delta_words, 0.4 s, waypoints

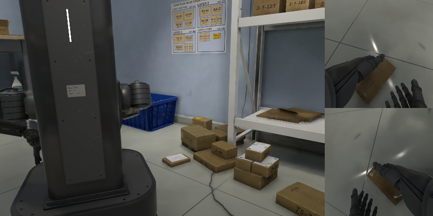R -576 486 1169, -89 45 -2, 39 79 48, 31, tips 58 74 73, 27 113 88, 5 121 93, -18 114 89, -40 96 77. L -589 500 1159, 59 67 45, 78 -62 -11, 31, tips 57 -74 73, 27 -113 89, 5 -122 93, -18 -114 89, -40 -96 77. Base. Camera 673, -1 22 97, 100 3 0

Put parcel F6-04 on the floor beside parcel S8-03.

R right 102 up 35 away 85 tipnear 9 cw 25 tipright 7 close 1t500500500i500500500m500501500r500500500l500500500 L right 94 up 46 away 88 tipnear 10 cw 23 tipright 7 open 1t500500500i500500500m500500500r500500500l500500500 B500500500
